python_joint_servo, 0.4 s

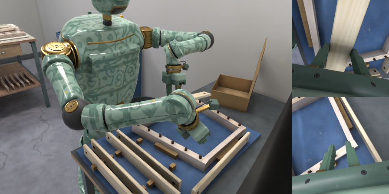R joints 83 21 -60 69 -117 91 -57, 630 -45 149, 8 60 -80, 95 -29 -12, 24. L joints 102 39 -88 131 -131 103 -46, 410 102 145, 18 -11 -98, 94 -26 21, 49. Torso joints 255. Base. Camera 867 -571 605, -59 64 -49, 72 69 2
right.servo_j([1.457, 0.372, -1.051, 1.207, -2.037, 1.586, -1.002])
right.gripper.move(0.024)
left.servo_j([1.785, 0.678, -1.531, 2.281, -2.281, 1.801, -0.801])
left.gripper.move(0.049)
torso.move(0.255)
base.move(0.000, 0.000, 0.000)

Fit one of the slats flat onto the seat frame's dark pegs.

right.servo_j([1.499, 0.271, -1.109, 1.001, -2.058, 1.473, -1.306])
left.servo_j([1.778, 0.702, -1.537, 2.314, -2.191, 1.923, -0.685])
left.gripper.move(0.037)
